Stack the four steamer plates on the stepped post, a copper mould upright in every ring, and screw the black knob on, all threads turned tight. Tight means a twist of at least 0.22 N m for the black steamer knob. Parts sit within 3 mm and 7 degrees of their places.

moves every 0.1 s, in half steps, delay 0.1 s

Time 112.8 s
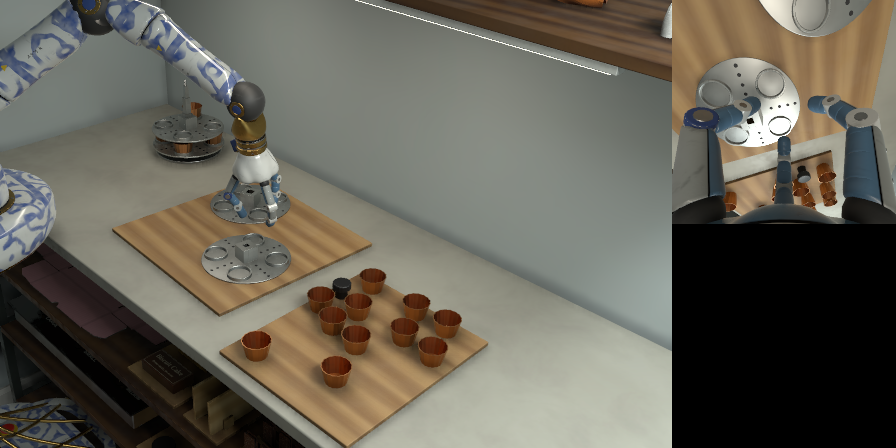C530 R469704613511599510599489497061t500462646i534519646m467519646e392606625

B499446500
B499448499
B499452500
B499456500
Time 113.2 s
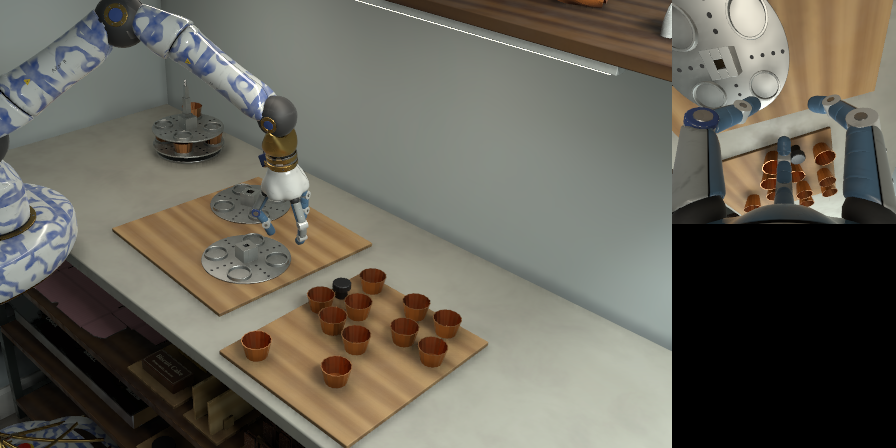C530 R485704597511599510599490497061t500462646i534519646m467519646e407606609

B499463500
B500471499
B500479500
B500487500
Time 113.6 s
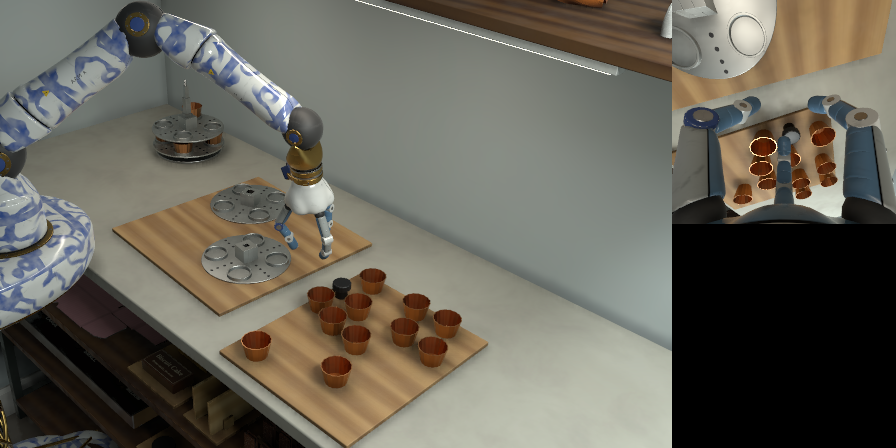C530 R496704586511599510599490497061t500462646i534519646m467519646e418606597

hold
hold
hold
hold
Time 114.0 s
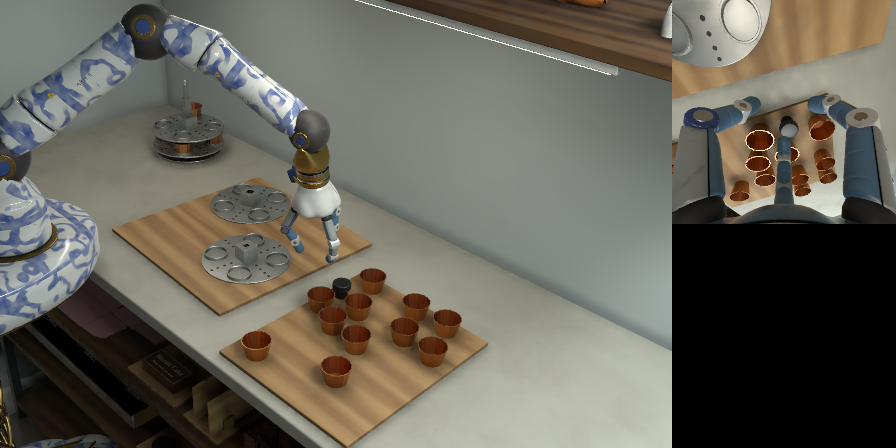C530 R498704583511599510599489497061t500462646i534519646m467519646e421606595

R506494482
R513490462
R523496430502502501500
R532506407503502502500
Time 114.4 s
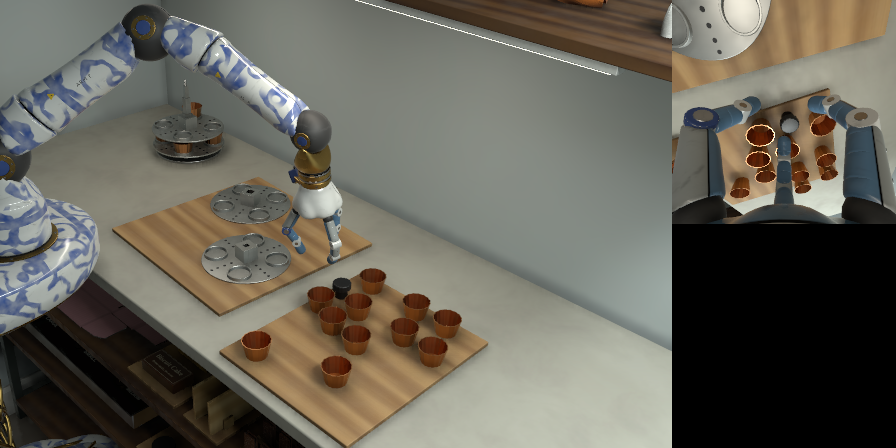C530 R499703580511599510599489497061t500462646i534519646m467519646e422606593

R537512394503504502500
R536512393
R536512393503502500500
R536514393503502500500
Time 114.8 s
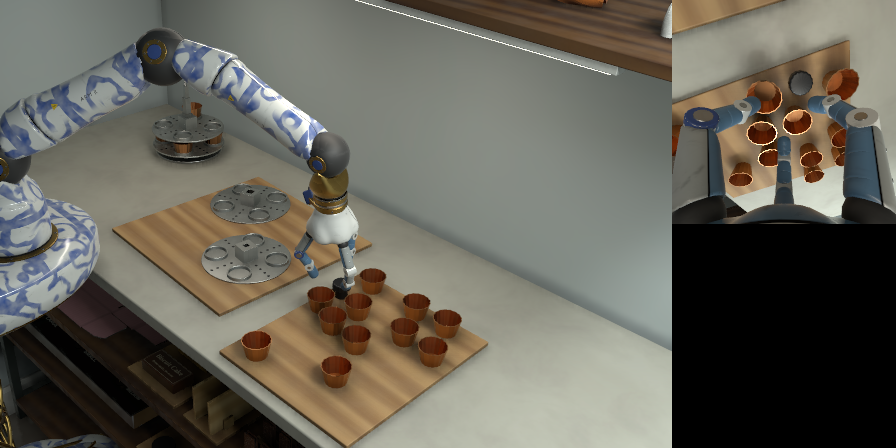C530 R505704562509599511600491495061t500462646i534519646m467519646e430614580

R535514397503504500500
R533512403
R524516429501502498500
R513518458
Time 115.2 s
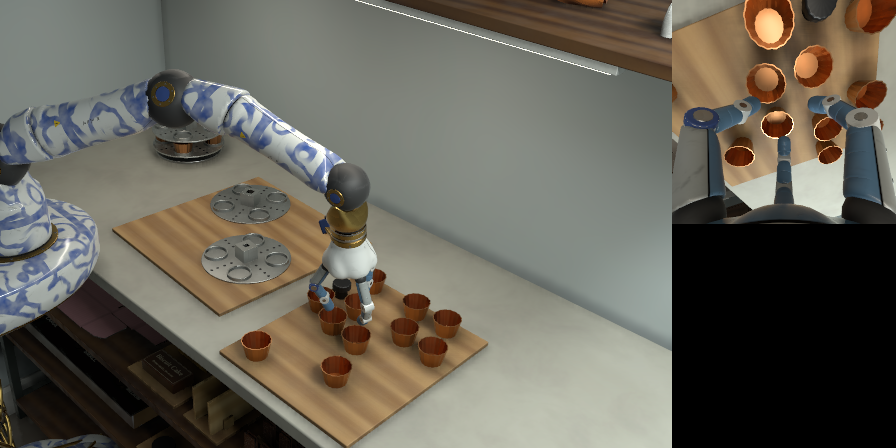C530 R513707538509599513599492493061t500462646i534519646m467519646e436626563

R506512485
hold
hold
R500500500
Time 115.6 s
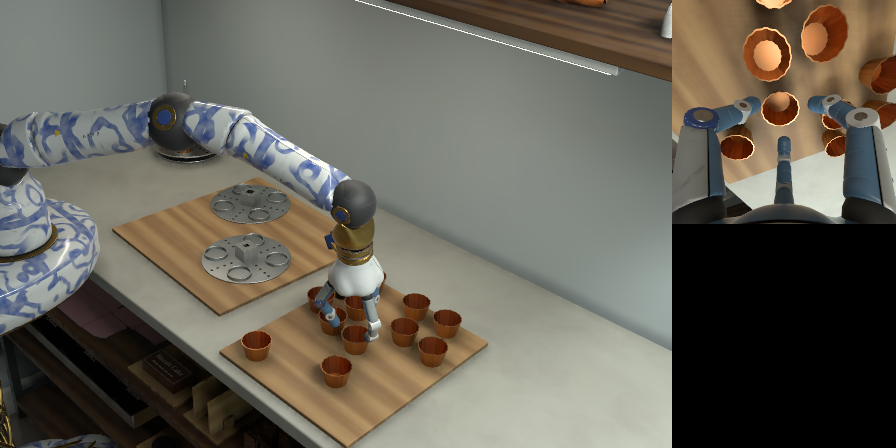C530 R515710532509599514599492493061t500462646i534519646m467519646e437632558

hold
hold
R500516500
R500532500
R498540499
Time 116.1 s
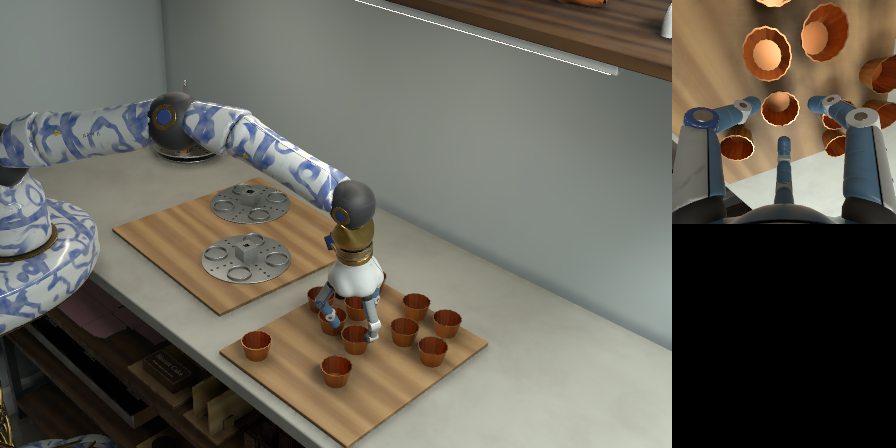C530 R515711532509599513599492493061t500462646i534519646m467519646e437632558

R498532499
R498518499
hold
hold
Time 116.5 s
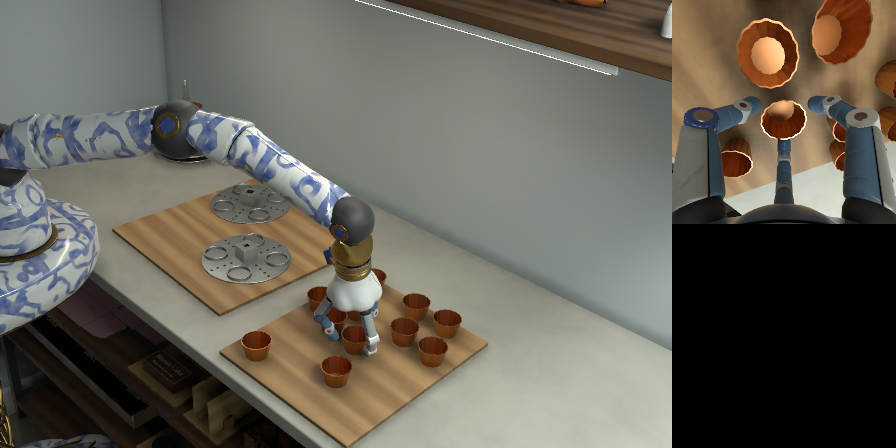C530 R515718532509599513599492493061t500462646i534519646m467519646e438635557

R499500502
hold
hold
Rt500501500i498499500m502499500
Rt500507500i493496500m507496500
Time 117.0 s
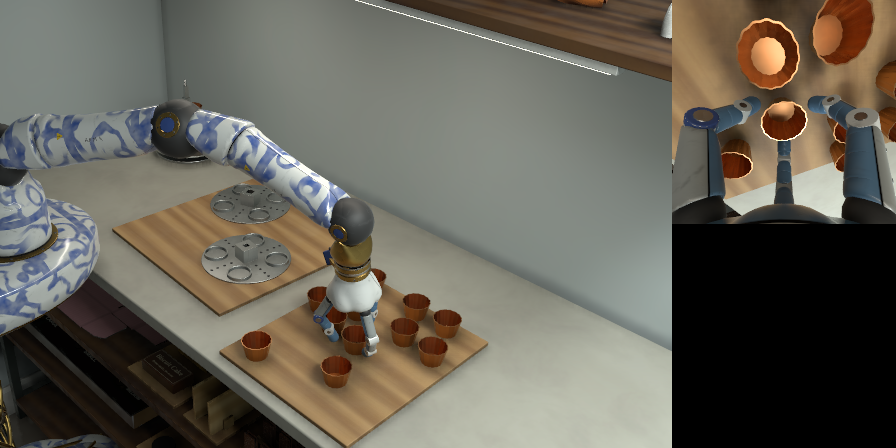C530 R515718532509599513599491493061t500462646i534519646m467519646e438635558

Rt500511500i490494500m510494500
Rt500510500i490494500m510494500
Rt500504501i497498500m503498500
Rt500501499i496498498m504497498
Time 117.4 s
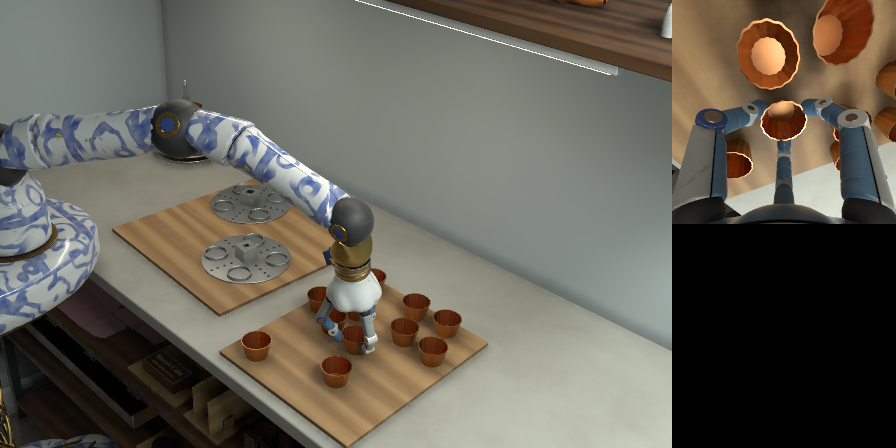C530 R515718532509599513599492493044t500470647i527515647m474515647e438635558

Rt500505497i490495495m510494495
Rt500508496i487493494m513493494
R500496500t500509497i489494496
R500476500
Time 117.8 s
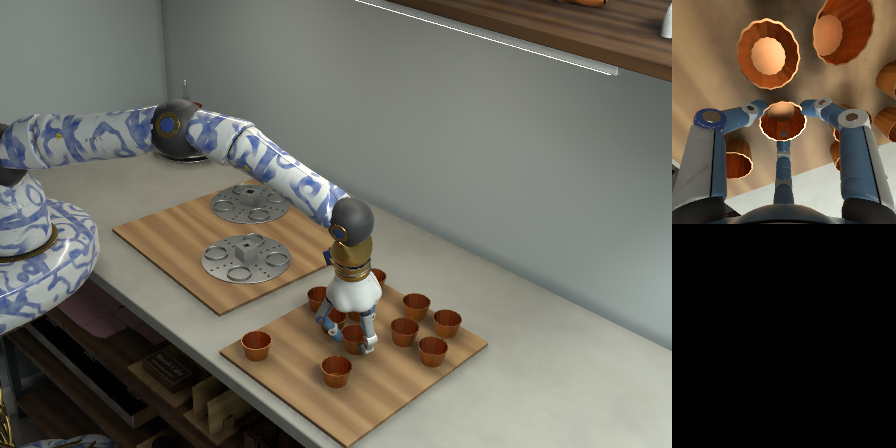C530 R515718532509599513599492493043t500470646i526514645m475514646e438635558

R496452505e494474515
R482442529
R462446559
R449462581500498500500
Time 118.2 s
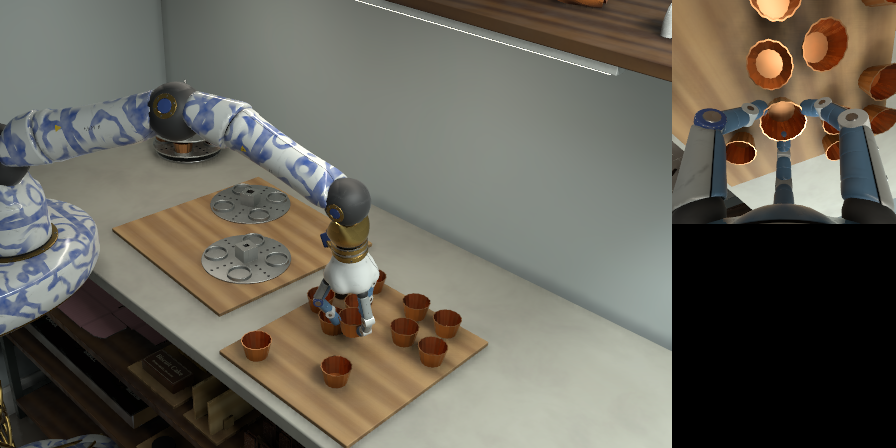C530 R512709536510599514599491492043t500470646i526514646m475514646e437628561

R440478593
R436490599500498503500
R436492599
R437492598500498503500
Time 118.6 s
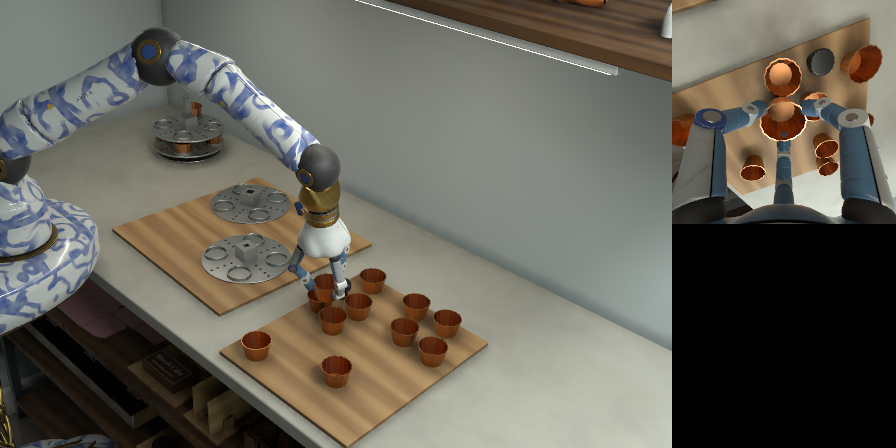C530 R500705555510599514599491493043t500470646i526514646m475514646e428611577

R437490598499496502500e450452563
R437490598
R437492598500498503500
R437492598500498503500
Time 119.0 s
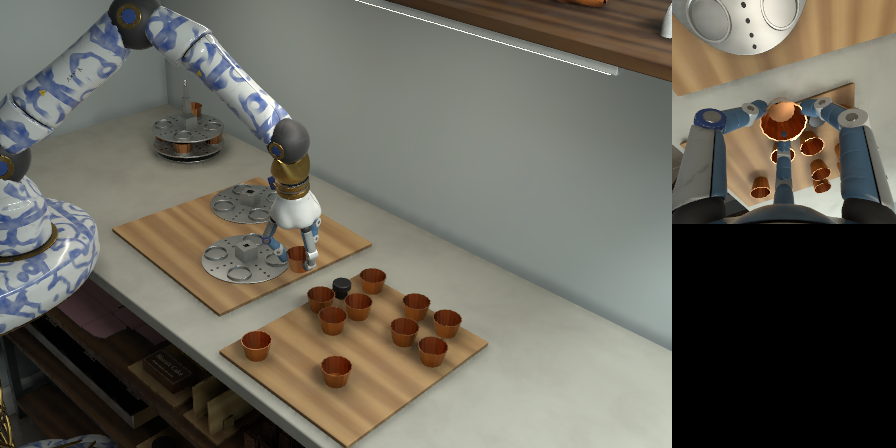C530 R487703575510599513599491495043t500470646i526514646m475514646e418600589

R437492598
R439490599
R437490598502498501500
R438492596e444480536
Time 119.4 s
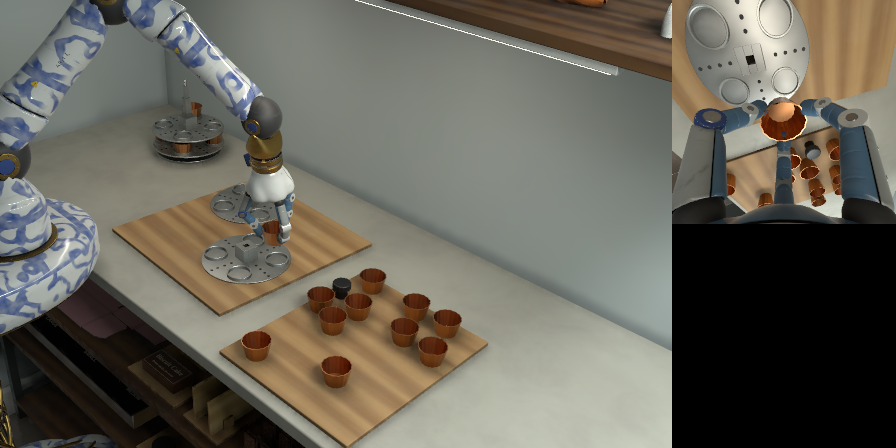C530 R474701596509599514600491496043t500470646i526514646m475514646e405592598

R438492596499496502500
R439492599
R438492596
R439492594502498501500
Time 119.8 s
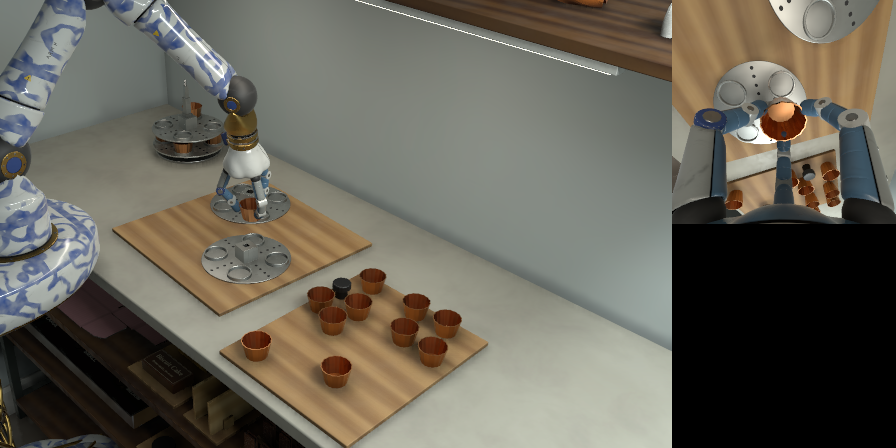C530 R461700616509599513600492498043t500470646i526514646m475514646e393588605

R439492594
R438490596502498501500
R437490598
R438492596500498500500
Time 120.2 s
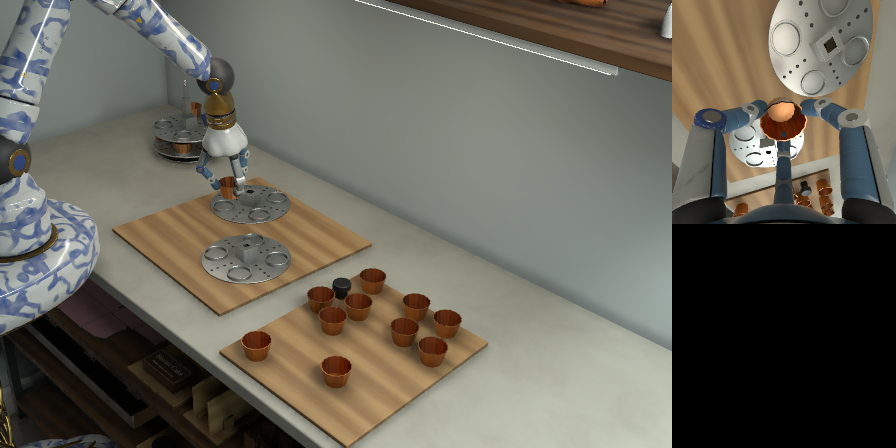C530 R448698636508599514600492499043t500470646i526514646m475514646e383586610

R440492597e454506533
R440492597502496501500e455510534
R438492596e459510530
R438492596
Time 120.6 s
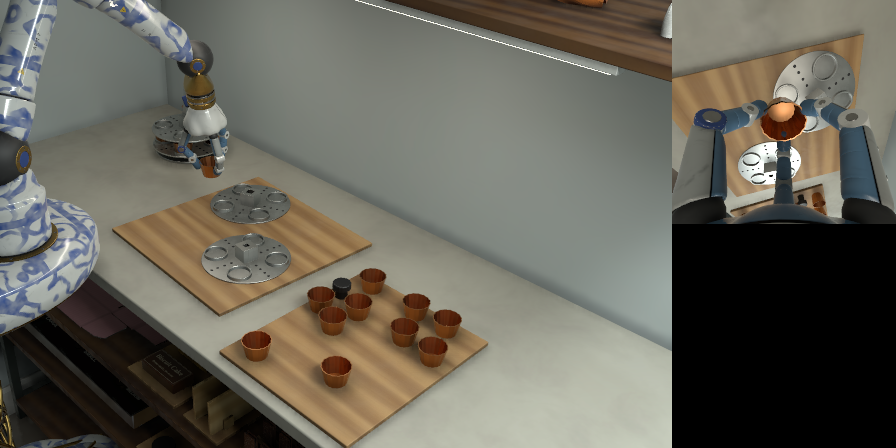C530 R435696657508599514600492501043t500470646i526514646m475514646e373587616

R438492596500498500500
R438492596
R438492596
R438492596503498500500
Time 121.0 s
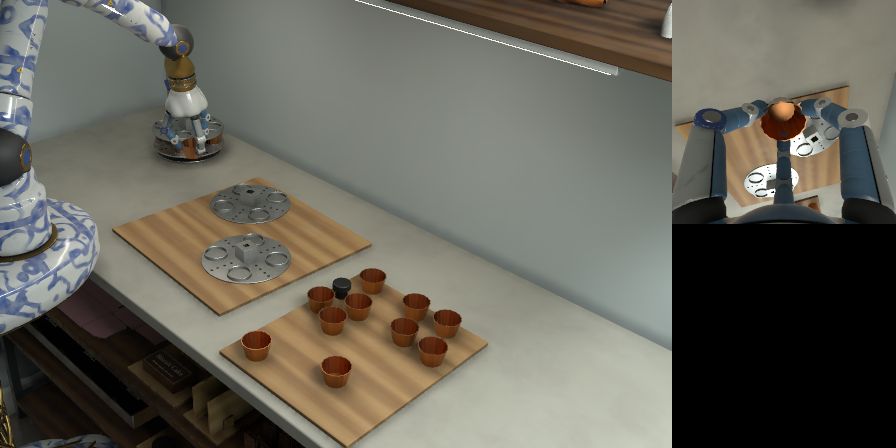C530 R424695674507599514600492502043t500470646i526514646m475514646e365590623

R438492596
R438492596502498501500
R438492596500498500500
R441494598500496500500e475548541
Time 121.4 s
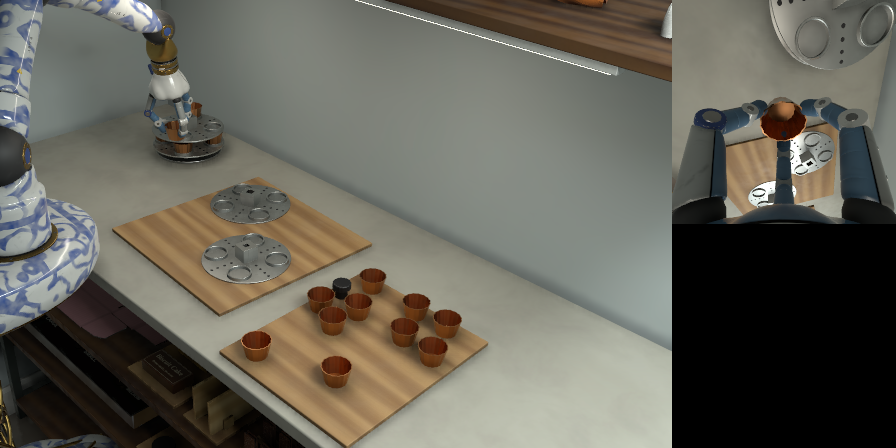C530 R409693697507599514600493503043t500470646i526514646m475514646e359596630

R445496601i489495496m511494496e481556543
R451500605e495568548
R461504605503498500500
R474510604
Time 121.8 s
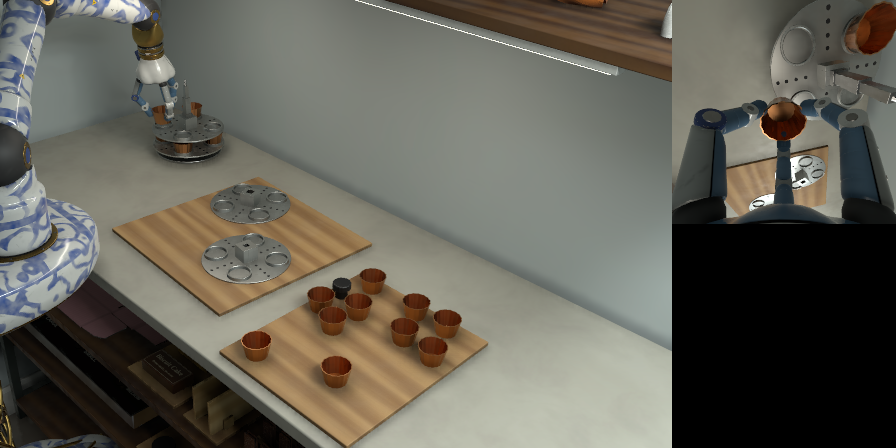C530 R399692716507599513600492504043t500470646i526514646m475514646e356609640

R481518598
R492530566503498502500
R499534529
R501522508
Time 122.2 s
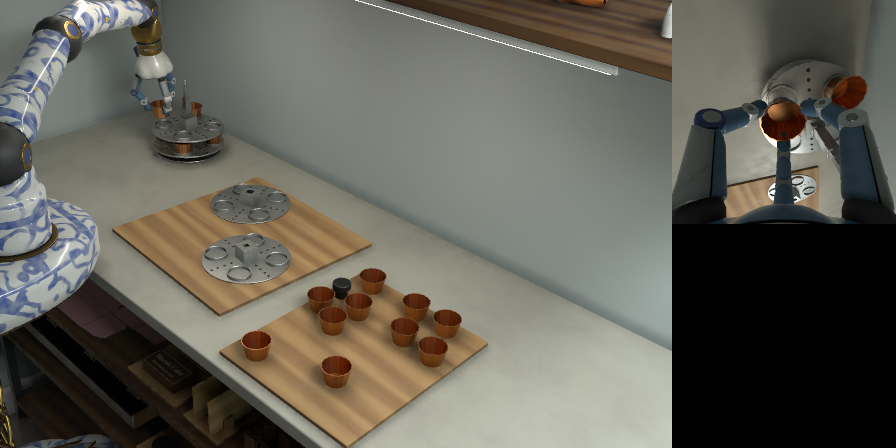C530 R394697735506599514600493506043t500470646i526514646m475514646e363629649

hold
hold
hold
hold
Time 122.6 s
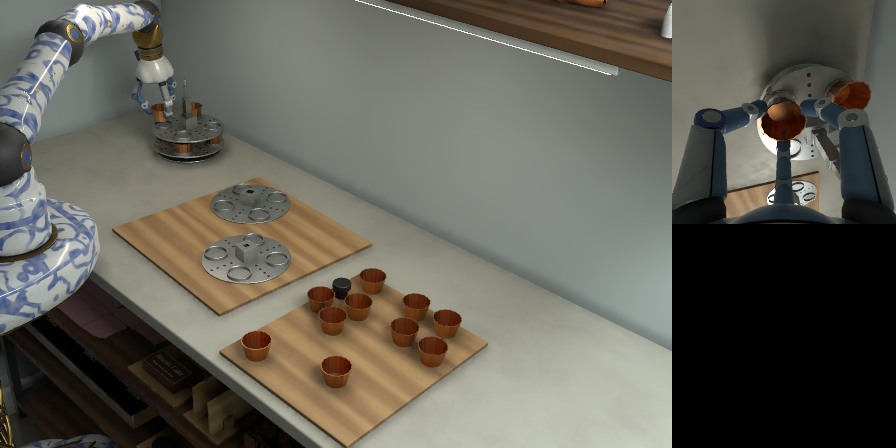C530 R394699736506599515600493506043t500470646i526514646m475514646e364631650

hold
R503500500
hold
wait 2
R500508500
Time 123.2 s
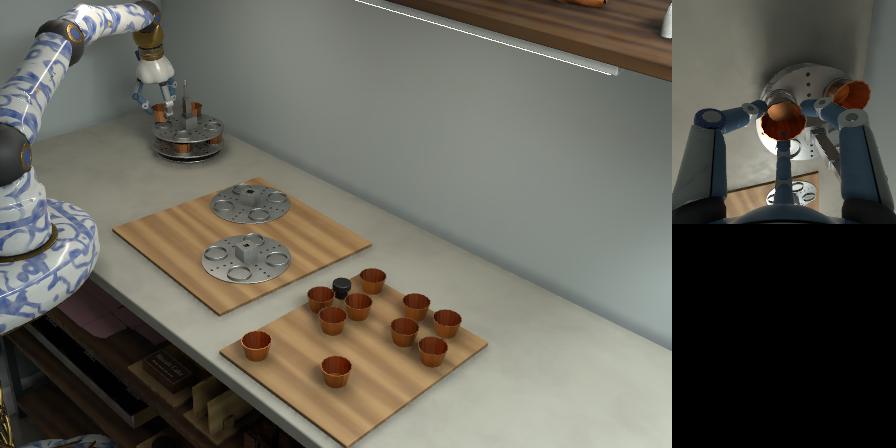C530 R395699736506599515600493506043t500470646i526514646m475514646e364631650

R502518501499500502500
R502522501
R503518500499500502500
R500510500
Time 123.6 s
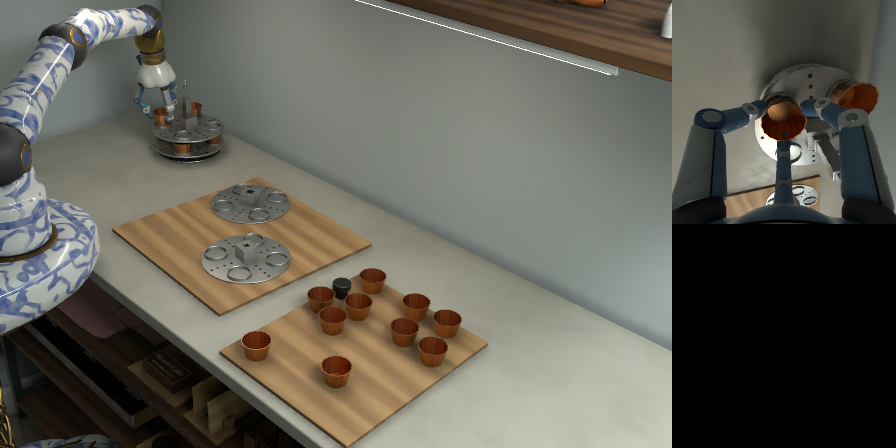C530 R395702736506599514600494506043t500470646i526514646m475514646e365633650

hold
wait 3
Rt500507498i492497498m508495497
Rt500502499i497499499m503498499
Rt500499500i501500500m500501500
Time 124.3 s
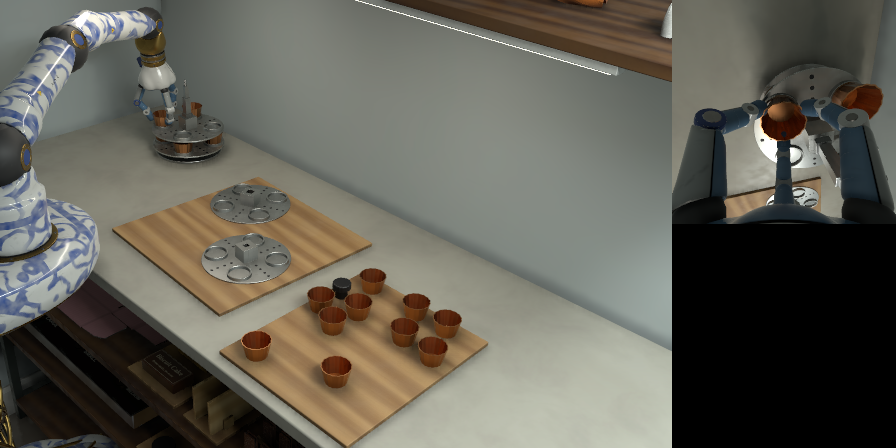C530 R395703736505599514600494506043t500470646i526514646m475514646e365634651

Ri501500500m499501500
Rt500498500i501501500m499501500
Rt500498500i502501500m498501500
Rt500494500i505503500m494503500
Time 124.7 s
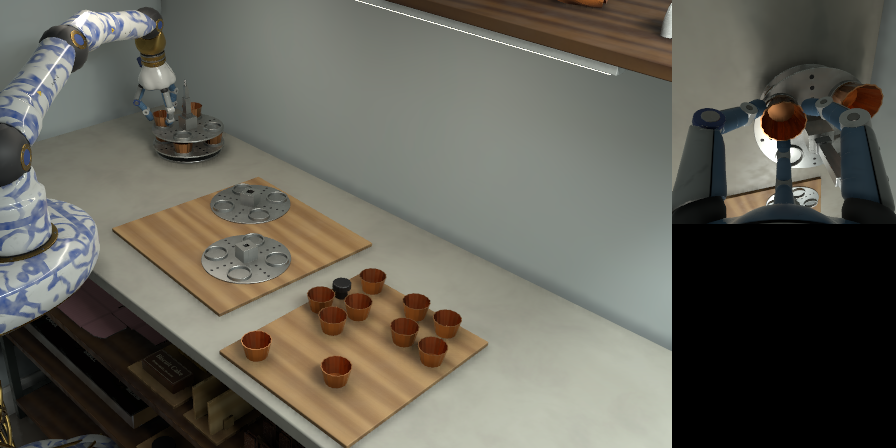C530 R395703736505599514600494506047t500469646i528515646m473515646e365634650

Ri505503500
Rm496503500
Rt500498500
R500496500t500499501i501501501
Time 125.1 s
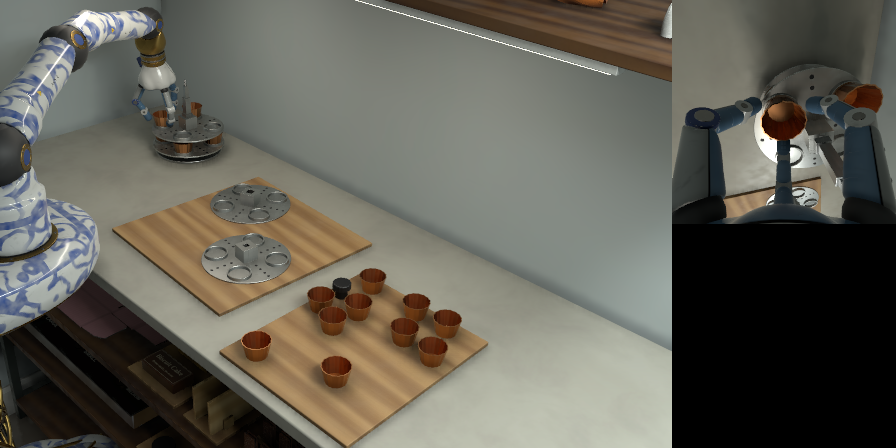C530 R395703736505599514600494506057t500463646i532518646m468518646e365634650

R501478496t500499501
R502458487
R506454455497500500500
R510462421
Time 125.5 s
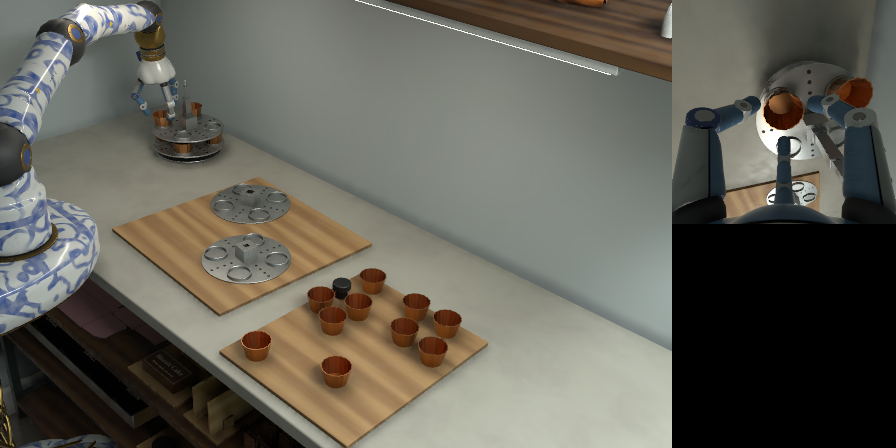C530 R395698734505599514600494506061t500462647i534519647m467519646e364631650

R518472397497498500500
R528480389e470404446
R540492390496498499500
R548500396
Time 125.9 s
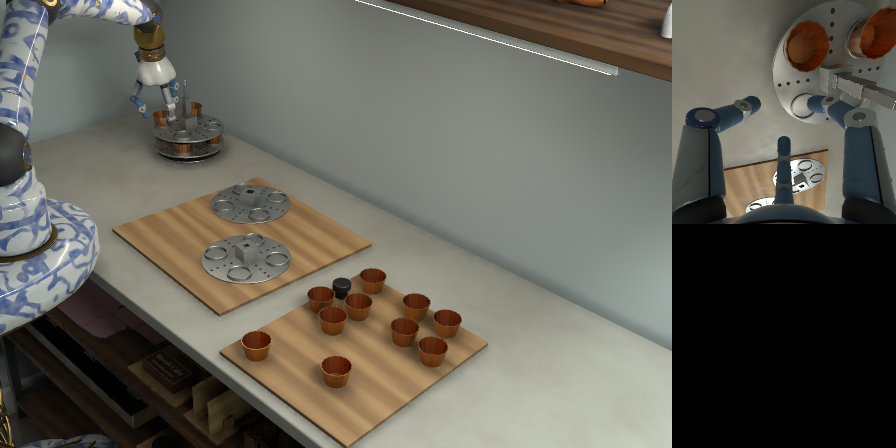C530 R399693716505599514600494507061t500462647i534519647m467519646e357609640

R554506398494498501500
R555506397
R557506398
R555506397497498500500
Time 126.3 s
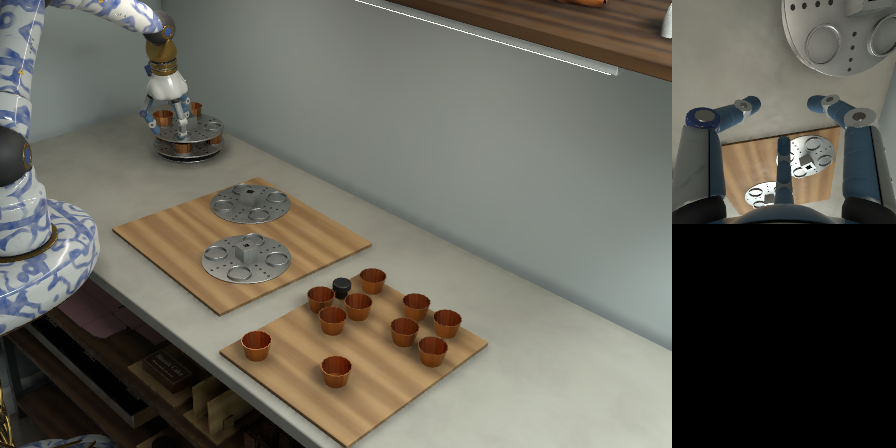C530 R410694692504599512600495508061t500462647i534519647m467519646e359597631

R554508398e523472468
R555508399494498501500
R554506398
R554506401
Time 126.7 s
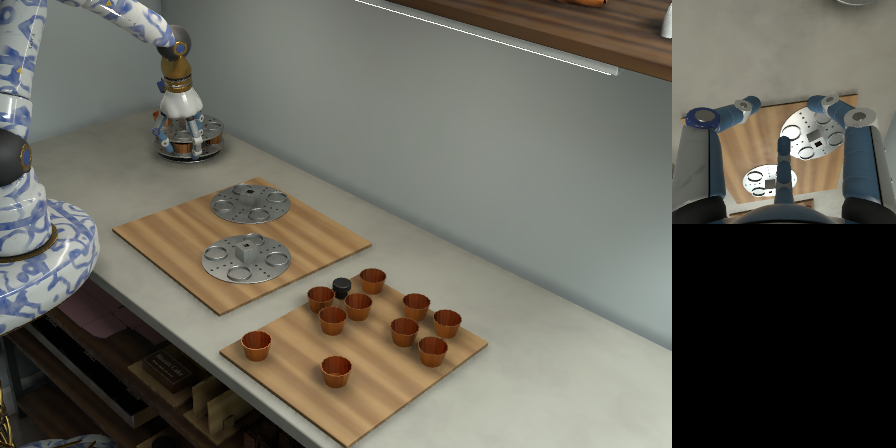C530 R422696671504599510599495510061t500462647i534519647m467519646e365590623

R554506398497498500500
R553506400
R553506400497498500500
R554506401
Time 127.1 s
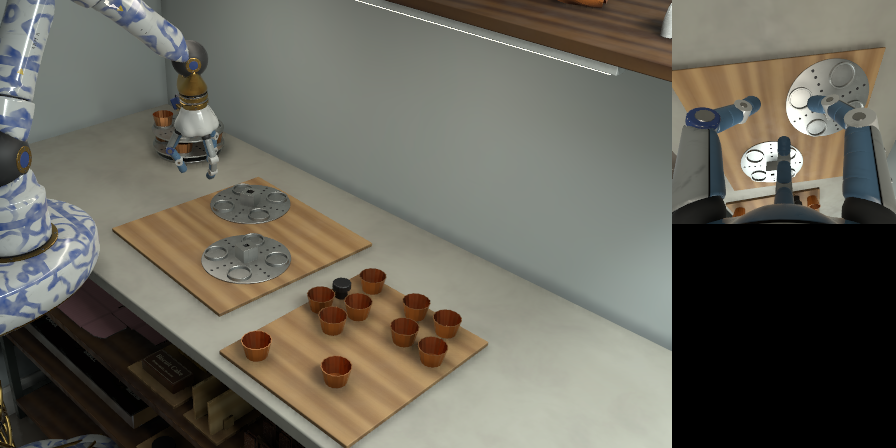C530 R433697650503599510599496511061t500462647i534519647m467519646e372586615

R554508401496498499500
R553508400e537500483
R551506401496500502500
R553506400496500502500
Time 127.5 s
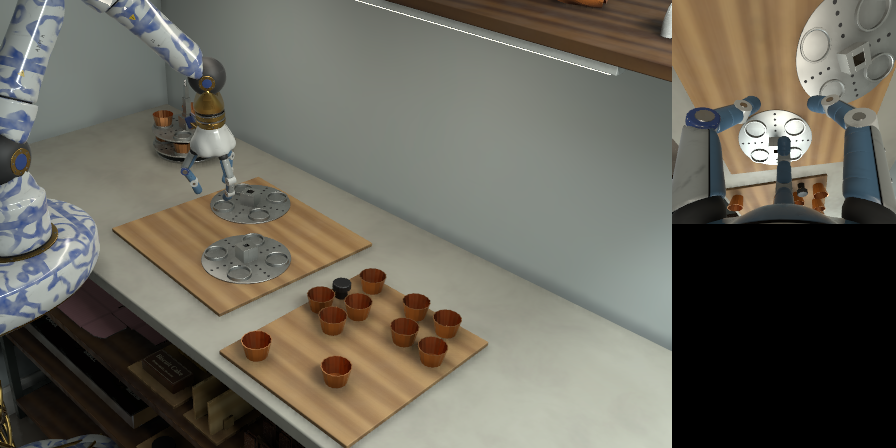C530 R444699629503600508599496512061t500462647i534519647m467519646e380585610

R554506401497498500500
R553508400
R554508398497498500500
R554508398
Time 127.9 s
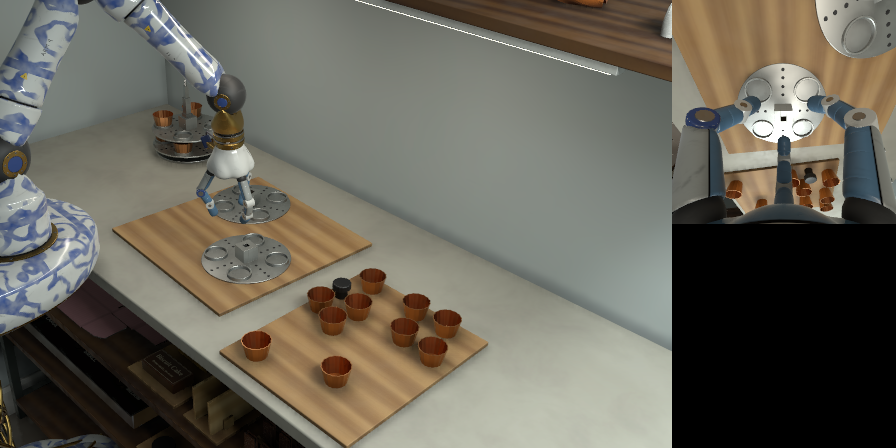C530 R455701608502600507599497513061t500462647i534519647m467519646e390586604

R555506399
R553506400497498500500e551522477
R554506401
R553508403
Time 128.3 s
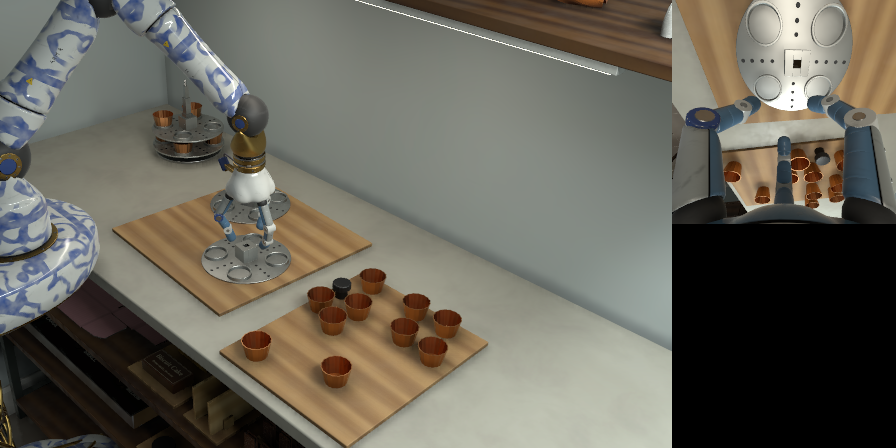C530 R466702587501600505599498515061t500462647i534519647m467519646e401589598

R554508398497500498500
R554508398497498498500
R553506403
R553506400497498500500
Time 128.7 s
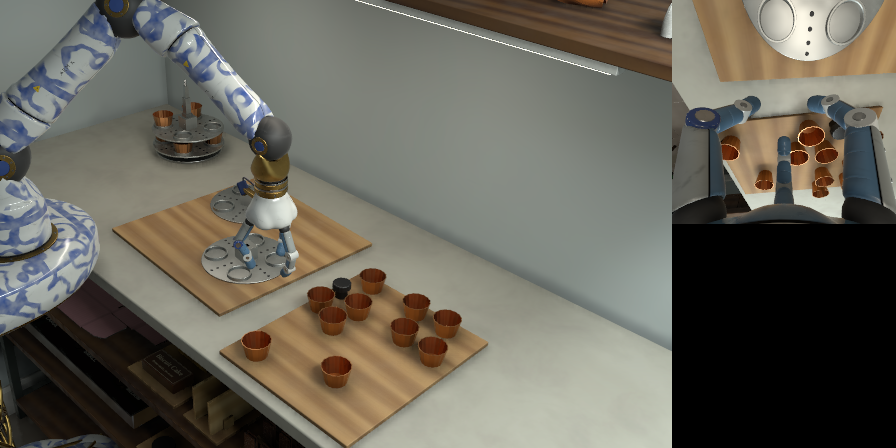C530 R477704566501600504599498516061t500462647i534519647m467519646e413595591

R554508398
R554508401e550548452
R554508401498498499500
R553508403
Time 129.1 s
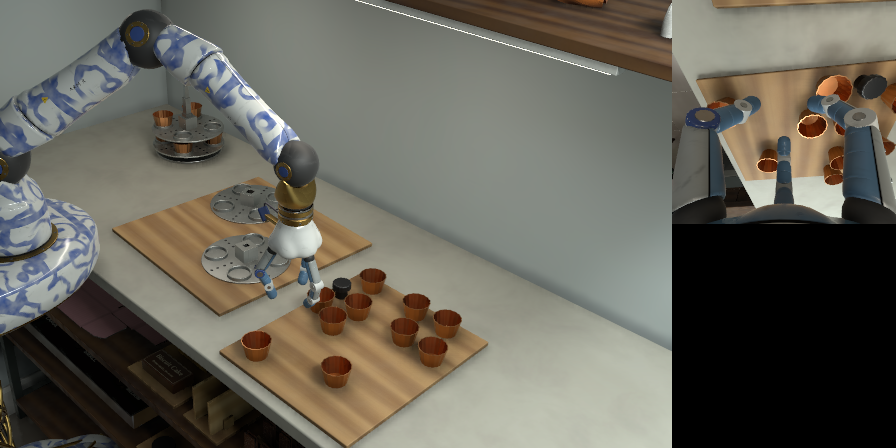C530 R489705544500600503599499517061t500462647i534519647m467519646e424605580

R553508400497498498500
R554508398
R553508403
R551508409498500499500
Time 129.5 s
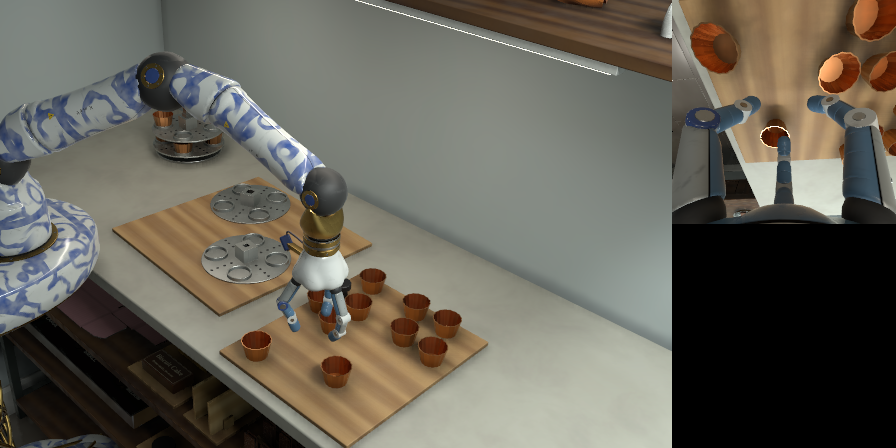C530 R499707524500600501598499518061t500462647i534519647m467519646e432617565

R538512431
R522516459498498499500
R512512484
hold
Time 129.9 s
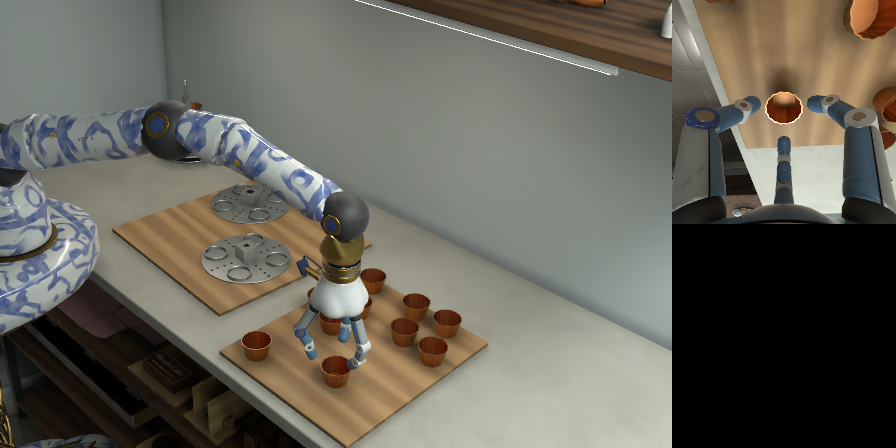C530 R506709511500600501598500519061t500462647i534519647m467519646e436632551

hold
hold
R500516500
R500534500
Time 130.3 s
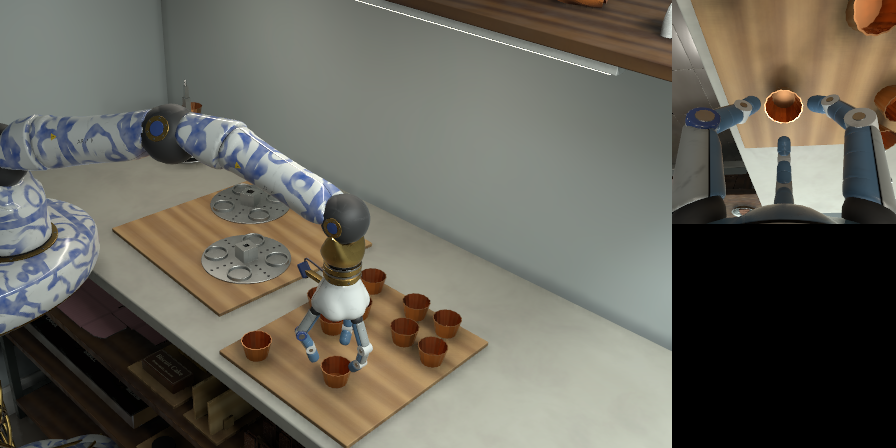C530 R506710511500600500598500519061t500462647i534519647m467519646e436634550

R500540500
R499532502
R500518500
R500506500
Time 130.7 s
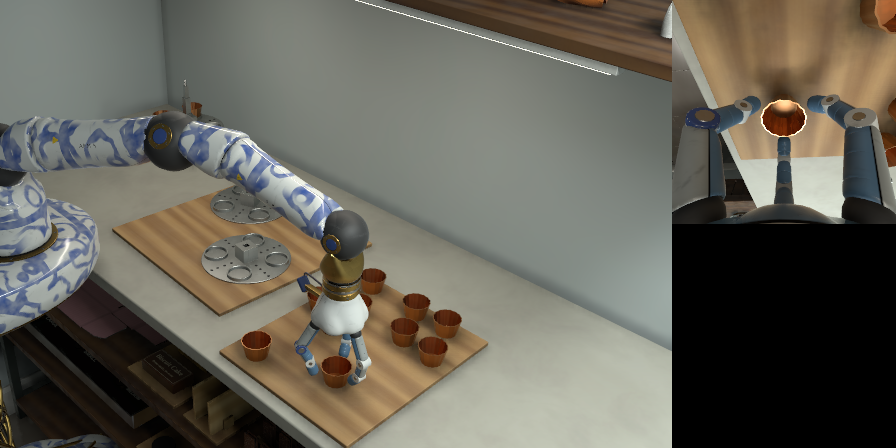C530 R506717511500600500598500519061t500462647i534519647m467519646e437637550

hold
hold
R500500500t500503500i497498500m502499501
Rt500509500i492496500m507496501
Rt500512500i489494500m510494500
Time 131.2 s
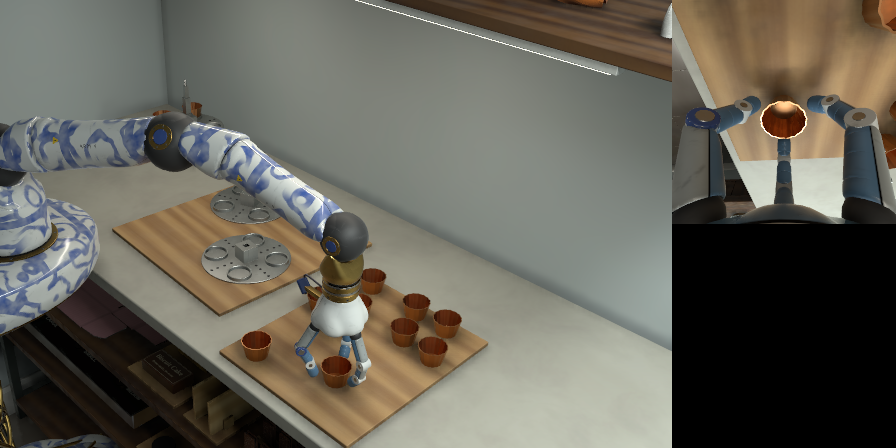C530 R506717511500600500598500519060t500462647i533519647m467519646e437637550

Rt500512500i489494500m511493500
Rt500504499i495497498m505497498
Rt500506497i490494495m510494496
Rt500510495i485491493m515491493
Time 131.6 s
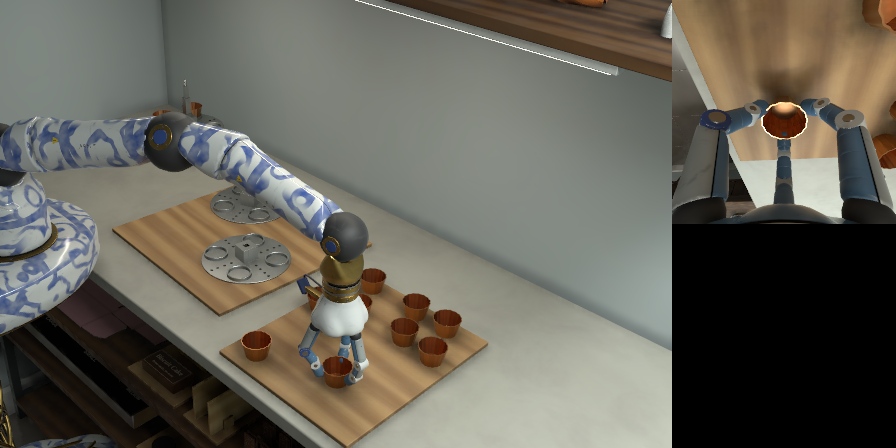C530 R506717511500600500598500519043t500471648i526515648m474515648e437637550

Ri486492494m514492494
R500496500
R499474502
R497454508
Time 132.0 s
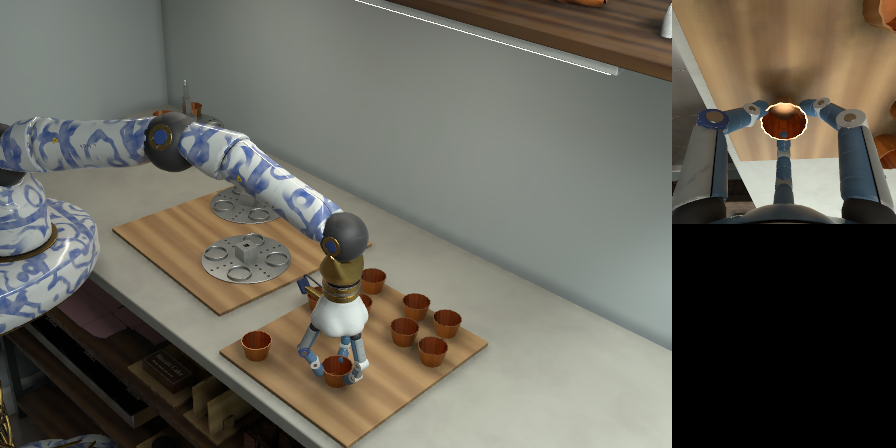C530 R506717511500600500598500519042t500472646i525514646m474514646e437637550

R483450537498494499500
R466460571498486499500e484412580
R454472598500480500500e475410593
R451484602502480501500e469424584
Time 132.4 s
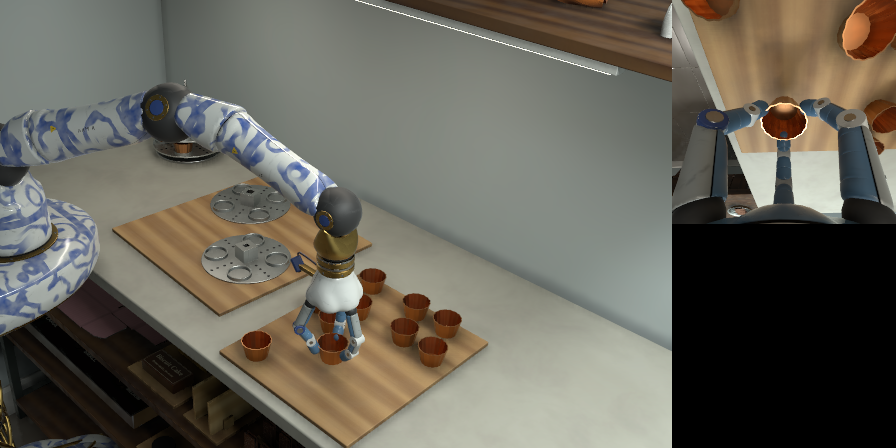C530 R503709518502600500597499524042t500472646i525514646m474514646e435624559

R449490604500480503500
R450492607499478502500
R450492607499478502500
R449492609500478503500
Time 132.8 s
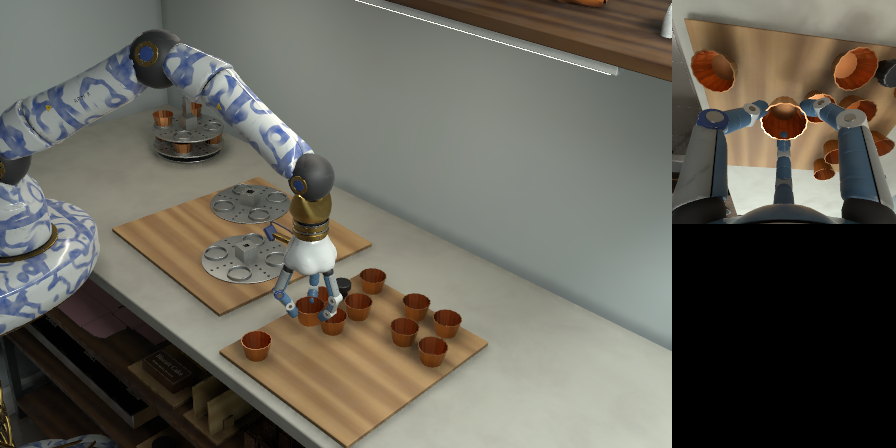C530 R493706540502600500592498538042t500472646i525514646m474514646e427609575

R450492607500480503500
R450492607500480503500
R451492605500478503500
R451492605502478501500e453470548
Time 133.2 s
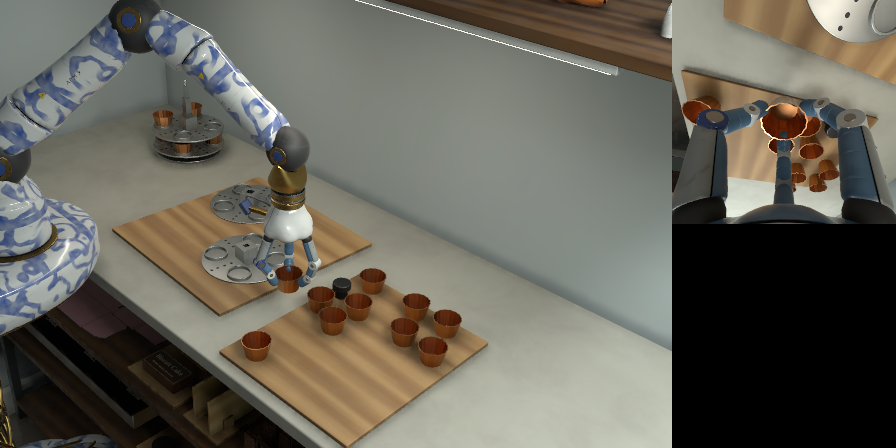C530 R483705562502600500586499552042t500472646i525514646m474514646e417599586

R450492607502478501500
R451492605499480502500
R451492605499480502500
R452492604502480501500
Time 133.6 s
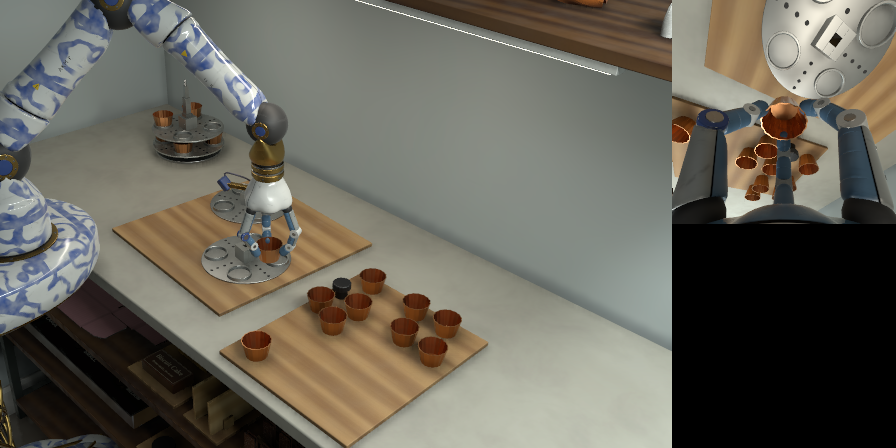C530 R472703584501600500577499564042t500472646i525514646m474514646e407593596

R450492607502478501500
R452492604502478501500
R452492604499480502500
R451492605499480502500
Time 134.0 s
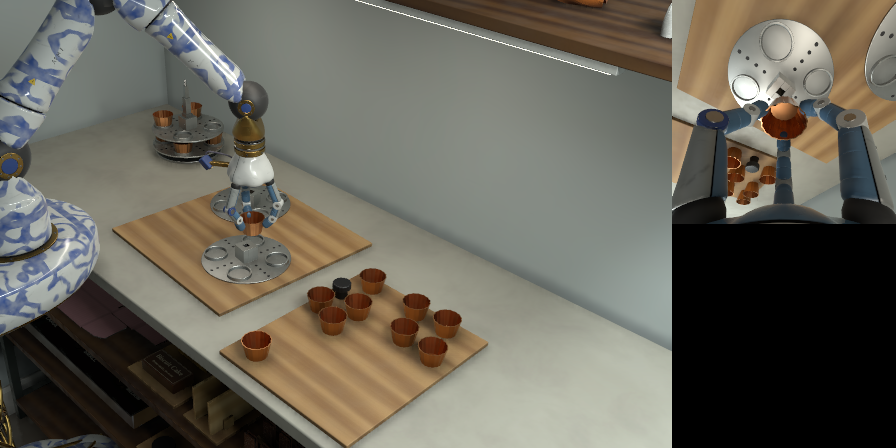C530 R462702606501600501566499575042t500472646i525514646m474514646e398589602

R451492605502478501500
R451492605502478501500e464500533
R452492604502480501500
R450492607500480500500
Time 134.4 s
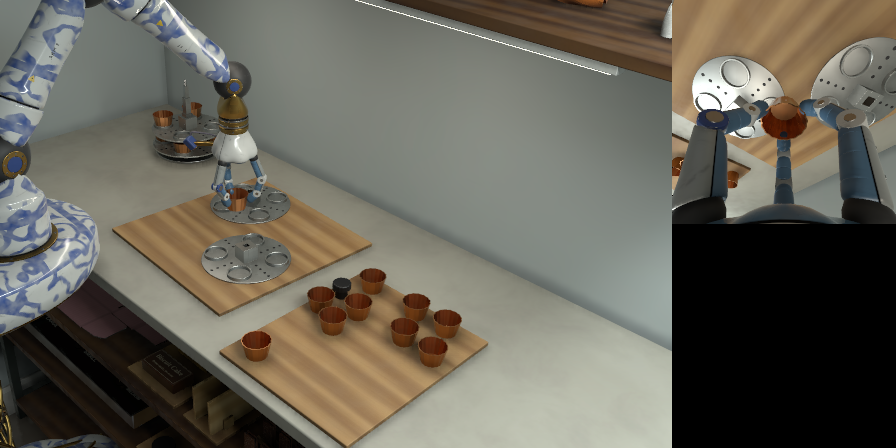C530 R453700625501600501555499583042t500472646i525514646m474514646e390588609

R451492605500478500500
R452492604500478500500i486494495m514494495
R451494605502480501500
R451492605502480501500
